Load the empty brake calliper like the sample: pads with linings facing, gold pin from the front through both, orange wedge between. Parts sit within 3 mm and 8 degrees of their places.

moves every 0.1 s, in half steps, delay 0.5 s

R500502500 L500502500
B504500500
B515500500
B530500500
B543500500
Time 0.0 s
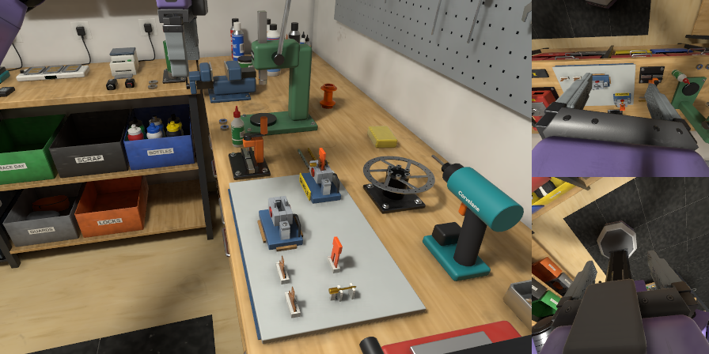C533 R418563319500600500499500400094e384515243 L463547416500600500502500600094e385512442

B553500500
B559500500
B560500501
B557500501
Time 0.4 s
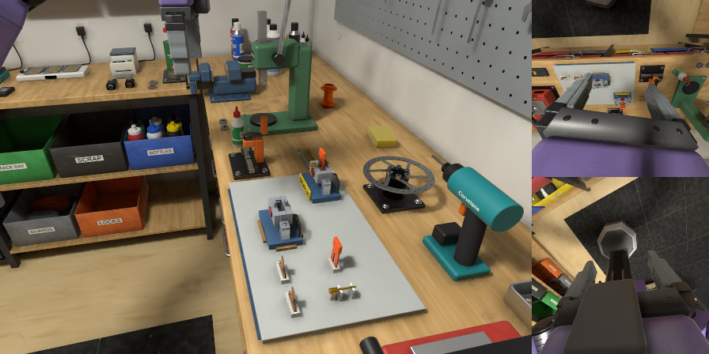C533 R422562319501600500499500400094e390515243 L467546415501600500502500600094e391512442

B550500500
B540500500
B527500500
B512500500
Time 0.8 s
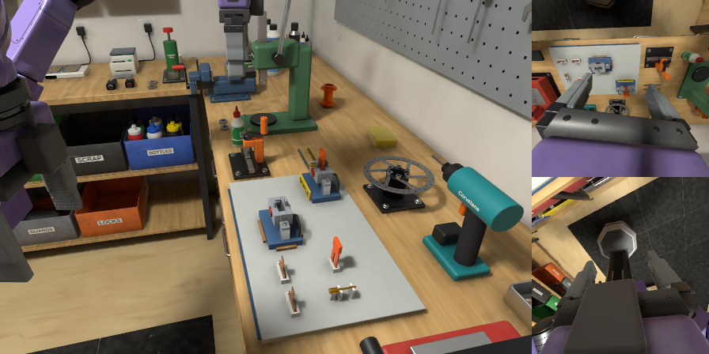C533 R452563319500600500499500400094e414515243 L497547415500600500501500600094e415512441

hold
hold
hold
hold
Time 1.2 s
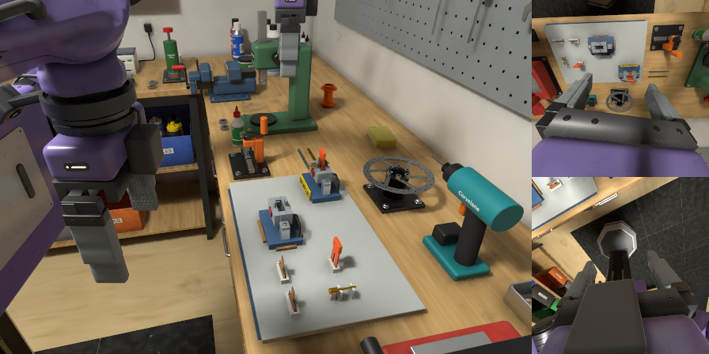C533 R468563319499600500499500400094e432515242 L513548415499600500501500600094e433512441

hold
hold
hold
hold
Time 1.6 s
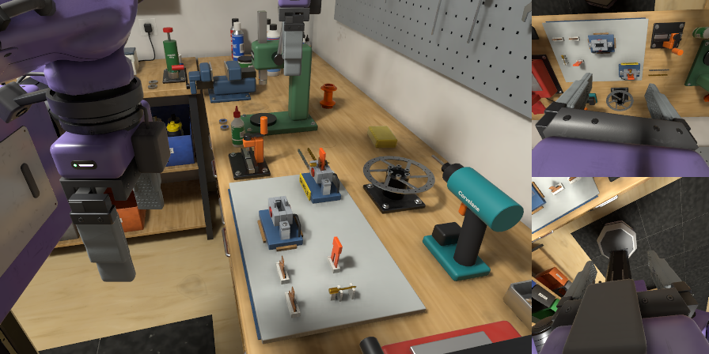C533 R465563319500600500499500400094e432515242 L510546415500600500501500600094e433512441

L497510492500500500497
L500522480500498500488
L501540459500496500500
L501554439500494500489
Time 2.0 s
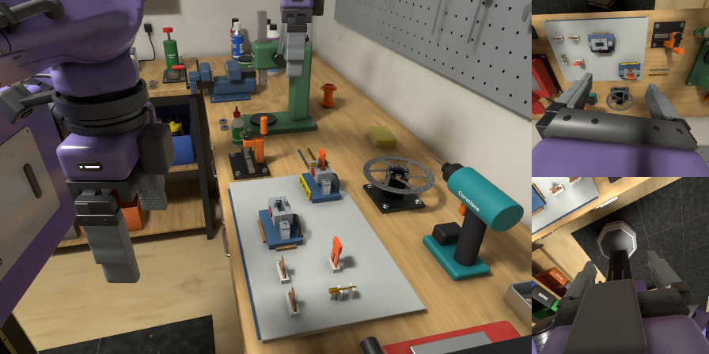C533 R466563319500600500499500400094e432515242 L511547415500600500501500600094e433512441

L498570419500492500500
L497582405500490500488e522502477
L499590398500490500500
L500592397500490500489
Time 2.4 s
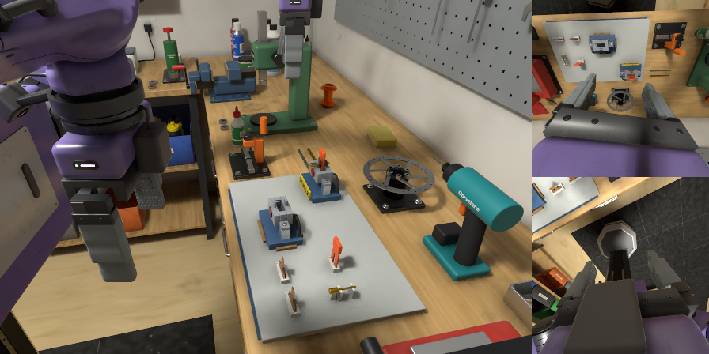C533 R466563319500600500499500400094e432515242 L511550412500600500500500600082e434512441

L499594398499490499500
L497592397499490499488e538506453
L496592395499490499500e540510447
L497592397499490499494e543512441
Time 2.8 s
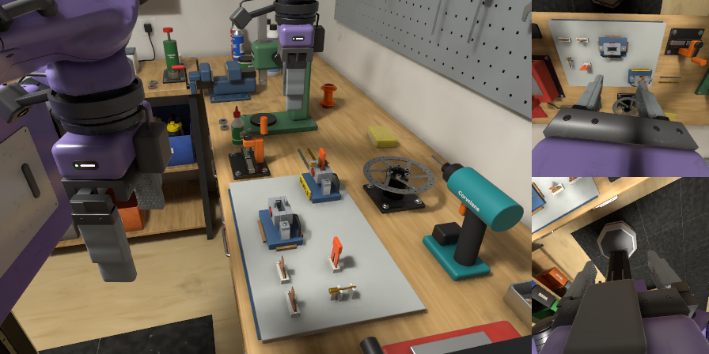C533 R466563319500600500499500400094e432515242 L511563397500600500495500600059e437512437

L497592402499490499500e540514439
L500592408499490499500e540518439
L499590415499492499500
L499588421497494500500
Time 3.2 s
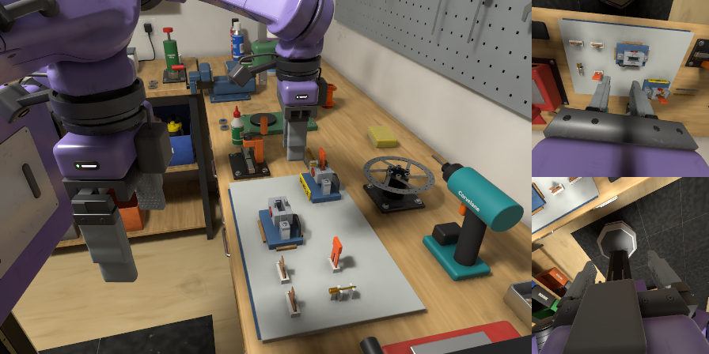C533 R466563319500600500499500400094e432515242 L511578379500600501489499599036e444513429

L499584429499496499500
L499578435499496499500
L501562450499496499500
L501544465
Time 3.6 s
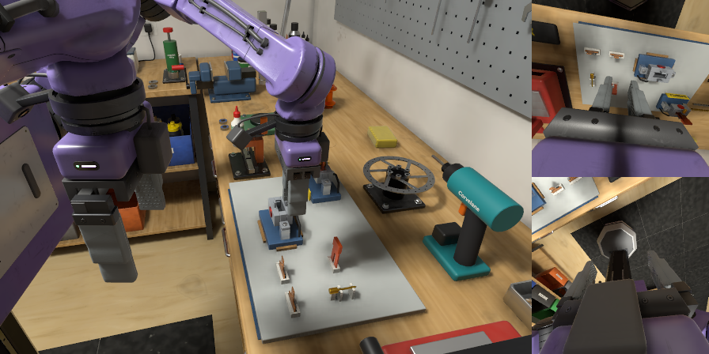C533 R466563319500600500499500400094e432515242 L510596361500600501483499599030e451516418

L501524482
hold
hold
hold
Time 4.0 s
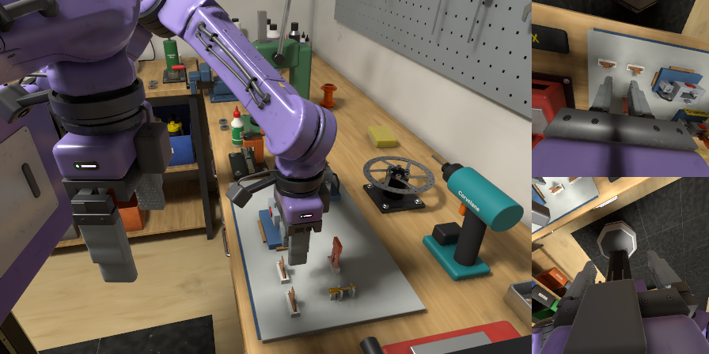C533 R466563319500600500499500400094e432515242 L510607352500600500481500598030e457521408

hold
L501512496
L504522490e510514493
L505534483501500501500
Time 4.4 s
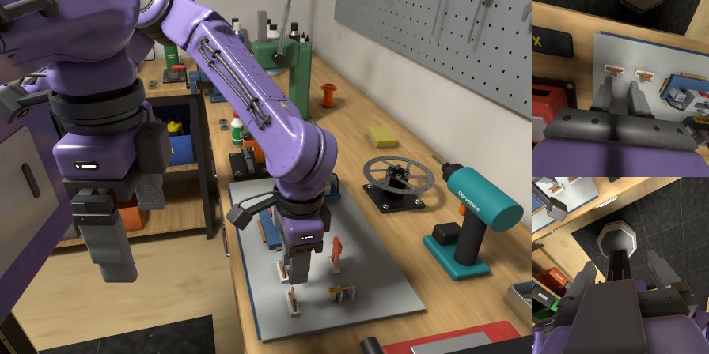C533 R466563319500600500499500400094e432515242 L510610349500600500480500598030e458522406

L507540482
L505538486
L503530491
hold
L500508500
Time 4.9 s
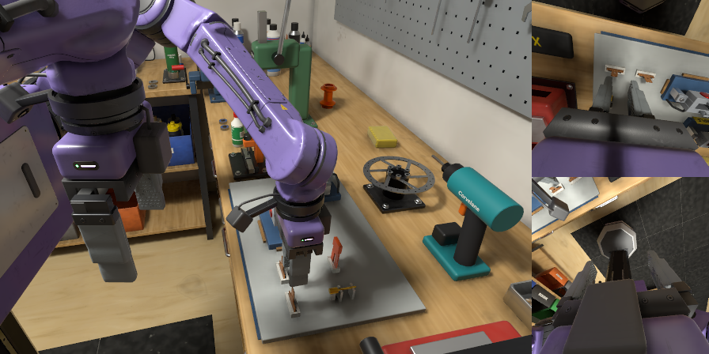C533 R466563319500600500499500400094e432515242 L511612348500600500480500598030e459525404

hold
L500504500500498500470
hold
hold
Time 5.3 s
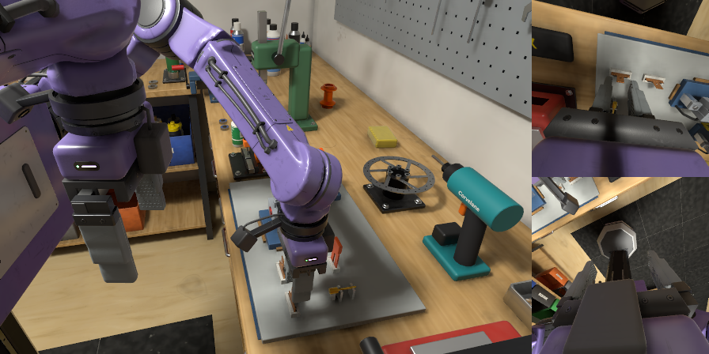C533 R466563319500600500499500400094e432515242 L511618346500600500480500598030e461528402

hold
hold
hold
hold
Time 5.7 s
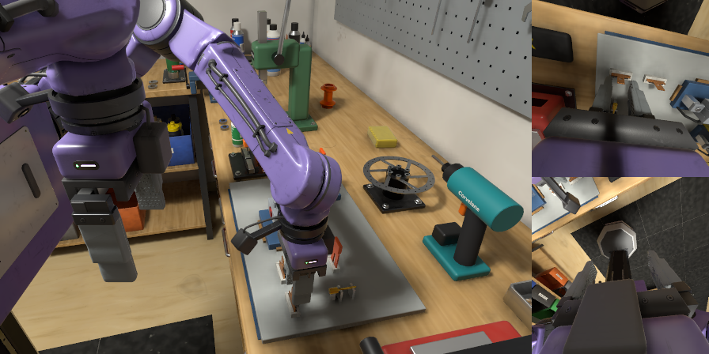C533 R466563319500600500499500400094e432515242 L512618346500600500479500598012e461528402

hold
L499504501
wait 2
L500494500
L500482500
L499456501
L499436504500504500500
L497430514500524500500e483474531
L496436527500550500500e488482547
L493450541500578500500e494494564
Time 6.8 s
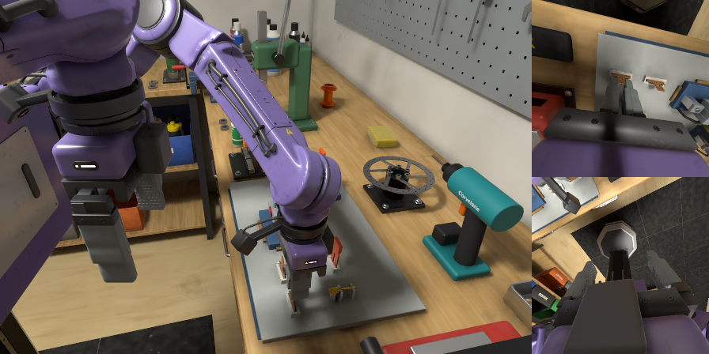C533 R466563319500600500499500400094e432515242 L511617346500600500479500598012e461527402

L495462551500596500500e494502572
L492470557501608501500e495510576
L492472559501612501500e494516578
L491474561501614501500e494520578
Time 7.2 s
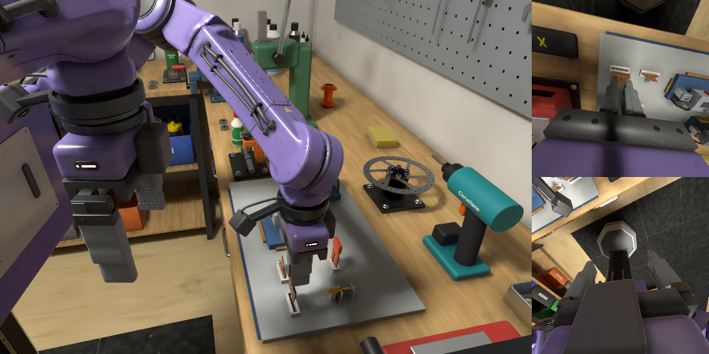C533 R466563319500600500499500400094e432515242 L511606348500600500492500600012e458523406

L491478561500614500500e491524575
L491482561500614500500e490526574
L491486561500614500500e488530569
L491488561499614499500e485534569
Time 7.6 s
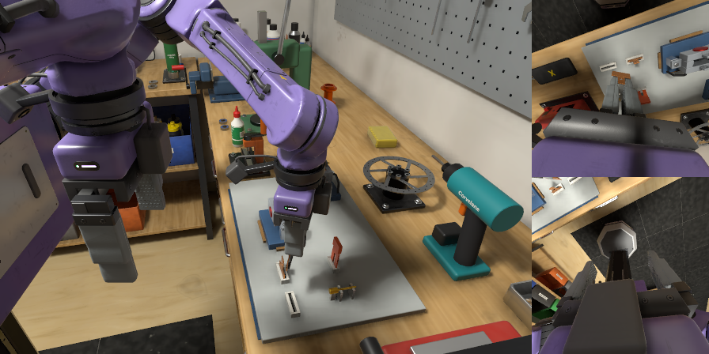C533 R466563319500600500499500400094e432515242 L510600356500600500543500590012e457524419

L492492559497614497500e484538568
L491494558496612496500e482542567
L492498557496612496500e480544564
L491500558494612497500e478546560
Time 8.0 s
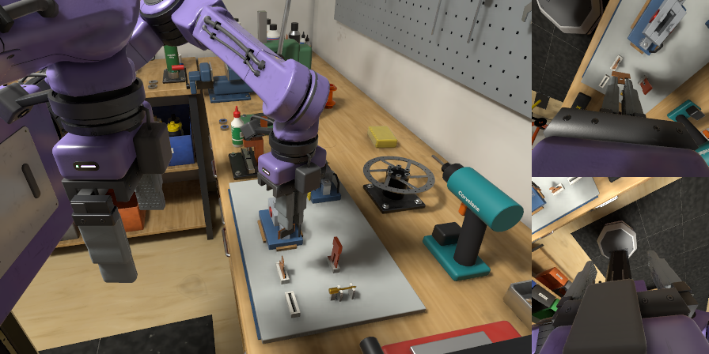C533 R466563319500600500499500400094e432515242 L508595368500600500594500535012e456529433

L491502558494614497500e477548555
L491504558494614497500
L491506555496610496500
L492508548496598496500
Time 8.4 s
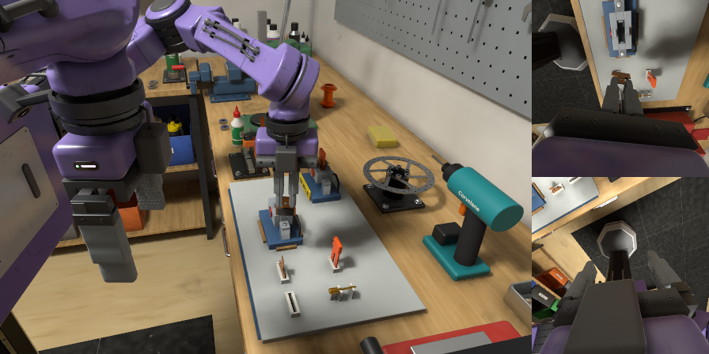C533 R466563319500600500499500400094e432515242 L507594378501600497595498469012e453537445

L493510535494580497500
L496520524497552500500
L497528514
L499532507500508500500
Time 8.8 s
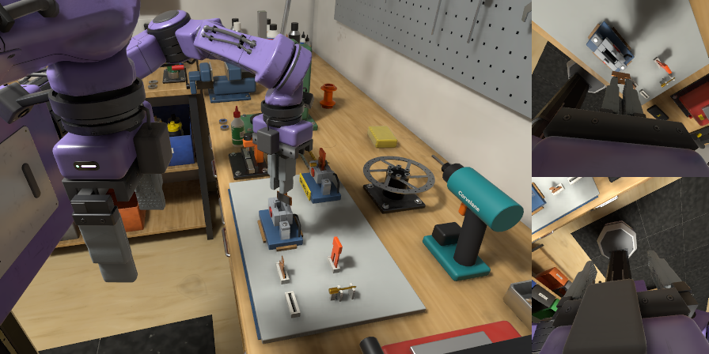C533 R466563319500600500499500400094e432515242 L506594387500600493561495421012e449545454

L500530503
L500520500
hold
L500504500
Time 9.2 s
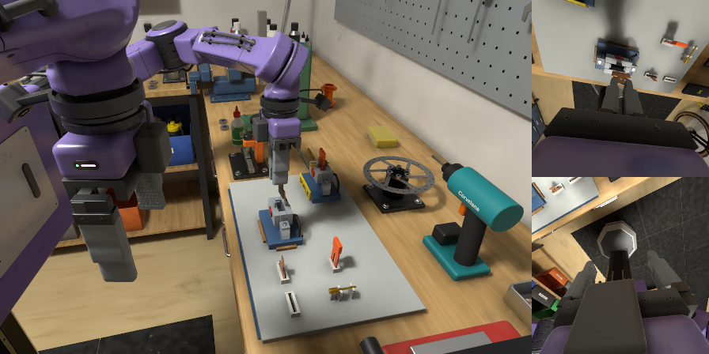C533 R466563319500600500499500400094e432515242 L505596393498600491522492403012e447549457

hold
hold
L500504500
L501508499500498497500
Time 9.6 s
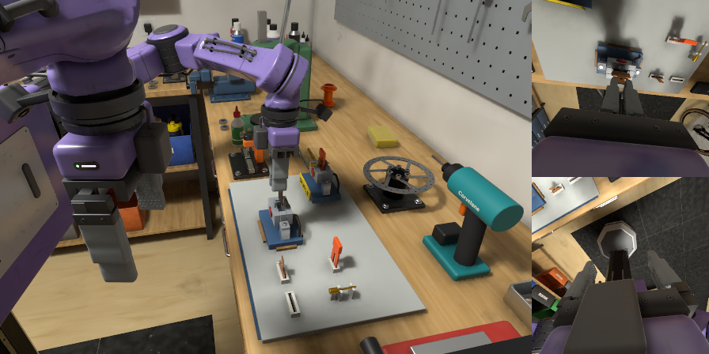C533 R466563319500600500499500400094e432515242 L505600394498600491520492402012e447551458

L501510499
L501510501e500510503
L501510504e501510501
L503510506e500504500
L503510503501500501500e503498497
L503512500504500501500
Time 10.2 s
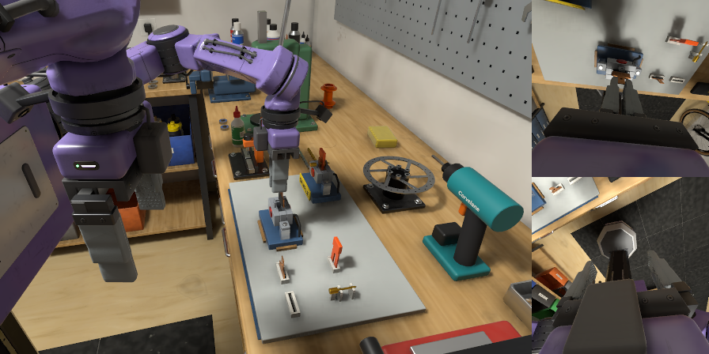C533 R466563319500600500499500400094e432515242 L505601394499600491520491402012e446551458

L500514497509500503500
L500516497510500501500
L499518496511500503500
L499518496510500501500
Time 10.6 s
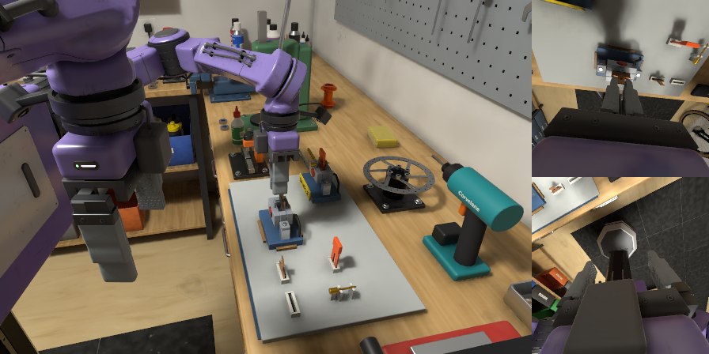C533 R466563319500600500499500400094e432515242 L505602394499600491521491403012e447553458

L500516497507500501500
L499514499
hold
hold
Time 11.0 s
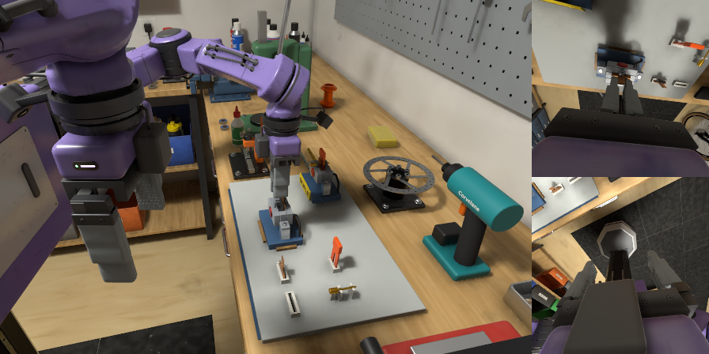C533 R466563319500600500499500400094e432515242 L505604394498600495521496402012e449552456

hold
hold
L500502500500500500512
hold
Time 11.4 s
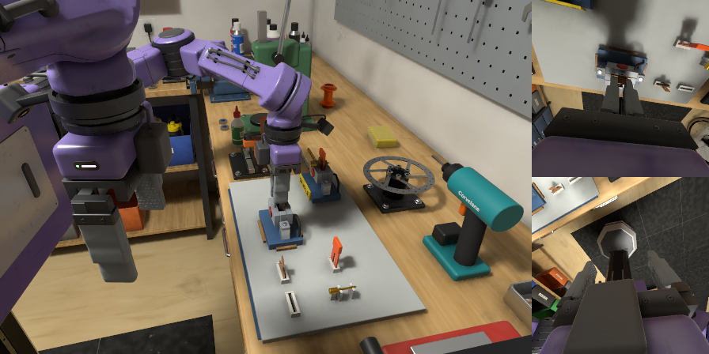C533 R466563319500600500499500400094e432515242 L505607393497600499521500402012e450552455

hold
hold
L500498500
L500488500
L500478489
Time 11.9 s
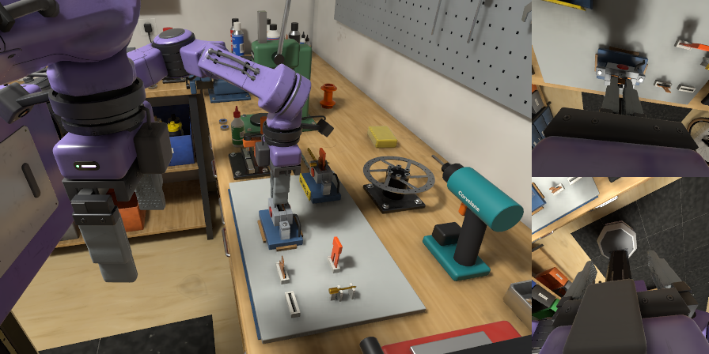C533 R466563319500600500499500400094e432515242 L505607393497600499521500402024e450552455

L498470470501500499500
L498474442501500499505
L498488414501500496500e536478449
L497510397501500496506e543492441
L497530394
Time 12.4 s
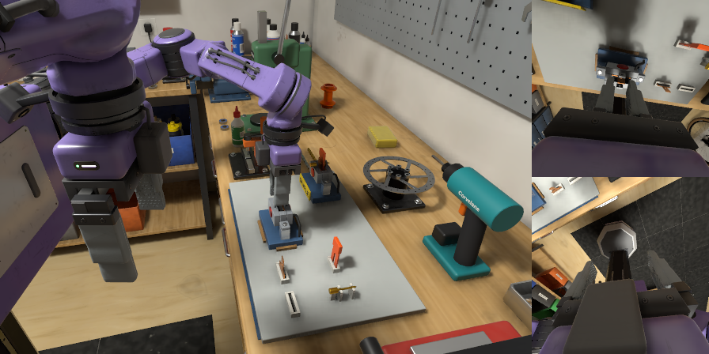C533 R466563319500600500499500400094e432515242 L505605393497600499521500402024e450551455

L497546405500500497500
L498556419
L498556439
L498544459
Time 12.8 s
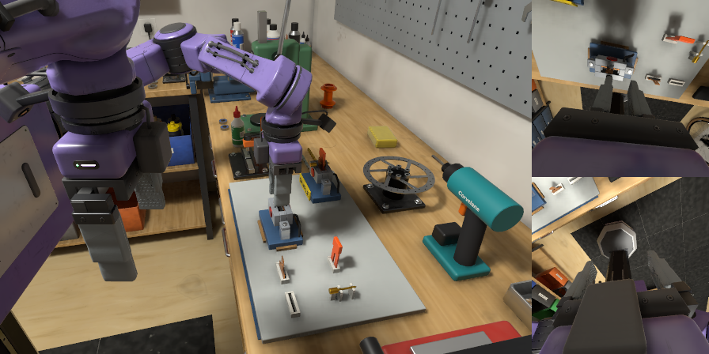C533 R466563319500600500499500400094e432515242 L505601383499600500521500402030e455548447

L498528476
L500514489
L499508496
hold
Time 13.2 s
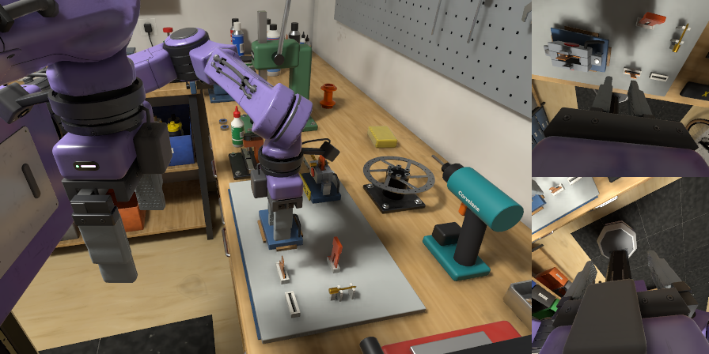C533 R466563319500600500499500400094e432515242 L504609367500600501521501402030e462550437

hold
hold
L500508500500502500500
L500514500
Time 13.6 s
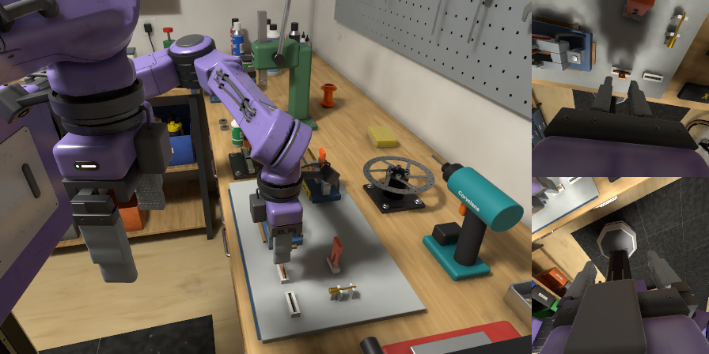C533 R466563319500600500499500400094e432515242 L504613362500600501521500402030e463552435

L500520500
L500522500
L500522500e501512501
L500520500
hold
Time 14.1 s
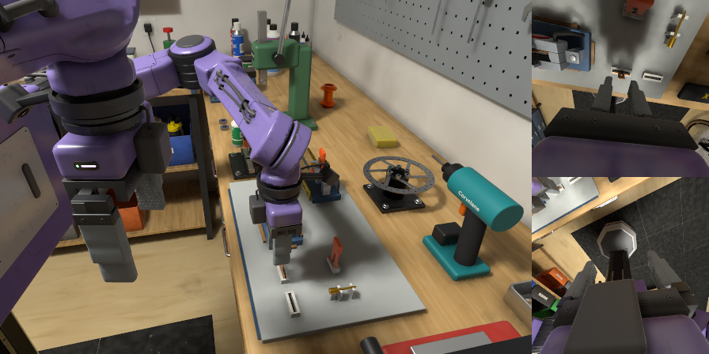C533 R466563319500600500499500400094e432515242 L504614362500600500520500402030e463552435

hold
hold
L500502500500500500470
hold
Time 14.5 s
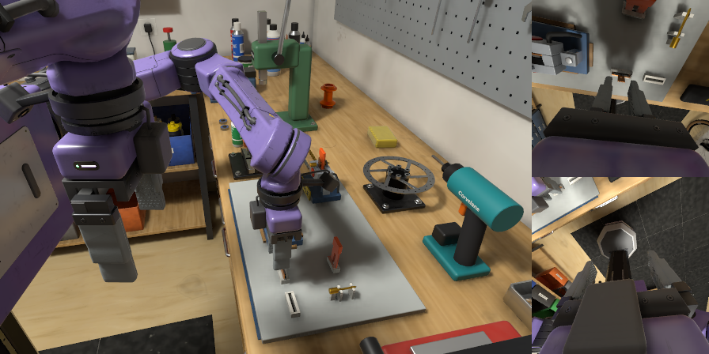C533 R466563319500600500499500400094e432515242 L504618362500600500520500402030e464554435

hold
hold
hold
hold
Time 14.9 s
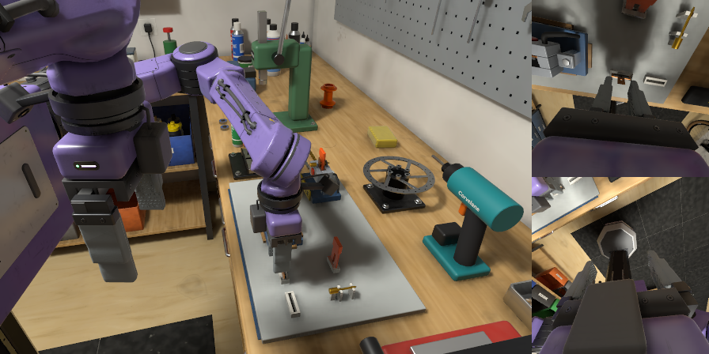C533 R466563319500600500499500400094e432515242 L504618362500600500520500402030e464555435

L500492500
L500478500
L499454501
L499434507
L497422523499500499500e480462523
L498418542496500499500
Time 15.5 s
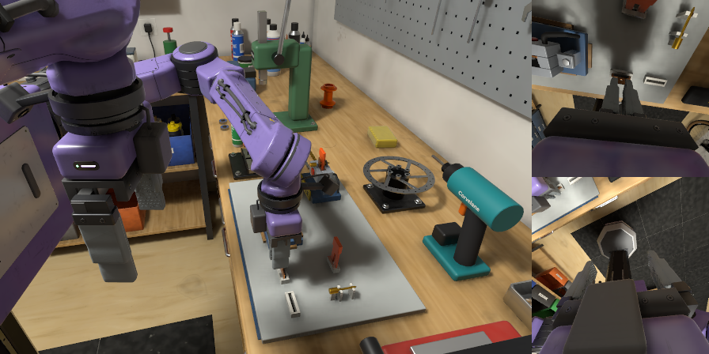C533 R466563319500600500499500400094e432515242 L504618362500600500520500402012e464555435

L498424568494500497500
L497434586493500496500
L496454602493500496500
L496472608493500496500e439512580
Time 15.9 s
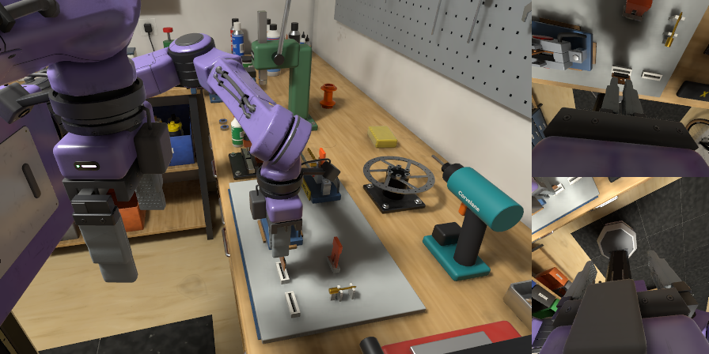C533 R466563319500600500499500400094e432515242 L504606364501600500520500402012e462549436

L497492598494500494500
L497508581496500496500
L499522552
L499530530
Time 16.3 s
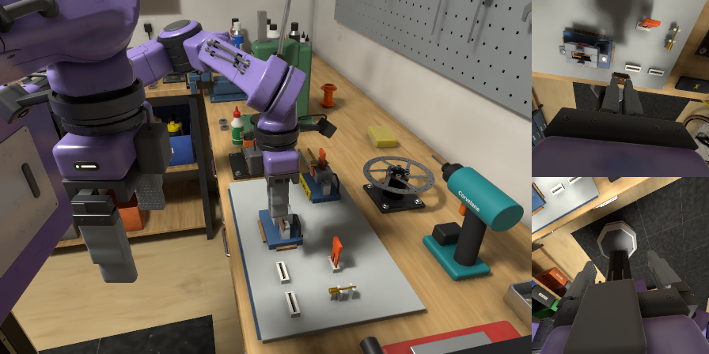C533 R466563319500600500499500400094e432515242 L504596377503600496520495402012e454546448

L500534511
L500530503
L500520500
hold
